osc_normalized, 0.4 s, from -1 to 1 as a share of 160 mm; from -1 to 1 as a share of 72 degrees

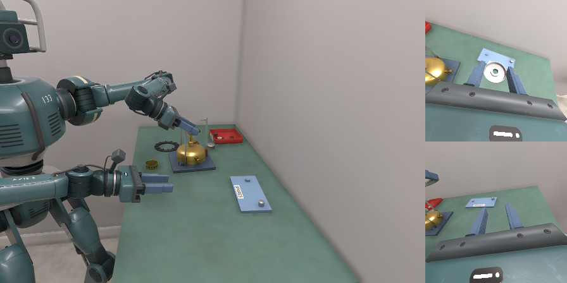R 561 97 202, 58 79 -20, 81 -59 0, 40. L 481 336 271, 58 62 -53, 73 -69 0, 48. Base. Camera 985 -383 590, -47 79 -38, 85 52 4

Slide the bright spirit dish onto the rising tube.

[0.000, 0.000, 0.000, 0.000, 0.000, 0.000, 0.28, 0.000, 0.000, 0.000, 0.000, 0.000, 0.000, 0.30, -0.220, 0.281, 0.002]
